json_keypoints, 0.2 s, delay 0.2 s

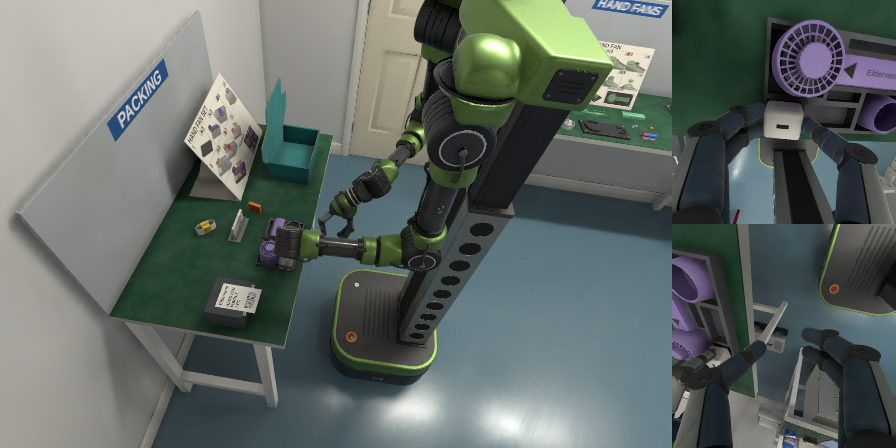R 292 45 66, 21 27 -94, -94 -20 -27, 39, tips 0 -28 145, 12 27 146, -12 27 147. L 423 153 51, 12 -10 -99, 0 -99 10, 36, tips 0 25 145, 12 -27 146, -12 -27 146. Base. Camera 266 826 1083, 2 -63 -78, -99 -12 8
{"right": {"points": [267.2, 12.6, 178.7, 320.0, 50.5, 73.6, 264.7, 38.9, 58.0], "thumb": [0.0, -28.4, 145.3], "index": [11.5, 27.4, 146.5], "middle": [-11.5, 27.2, 146.6]}, "left": {"points": [409.1, 165.0, 170.0, 423.1, 125.4, 54.2, 423.4, 180.6, 48.7], "thumb": [0.0, 25.4, 144.8], "index": [11.5, -27.1, 146.3], "middle": [-11.5, -27.3, 146.2]}, "base": [0.0, 0.0, 0.000]}

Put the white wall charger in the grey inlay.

{"right": {"points": [267.0, 12.6, 178.7, 319.6, 50.5, 73.6, 264.6, 39.0, 58.1], "thumb": [0.0, -28.0, 145.2], "index": [11.5, 26.7, 146.4], "middle": [-11.5, 26.7, 146.6]}, "left": {"points": [421.9, 152.8, 167.1, 424.0, 131.4, 47.3, 423.9, 172.3, 47.0], "thumb": [0.0, 10.4, 140.3], "index": [11.5, -13.7, 142.5], "middle": [-11.5, -14.6, 142.5]}, "base": [-0.1, -0.2, 0.000]}
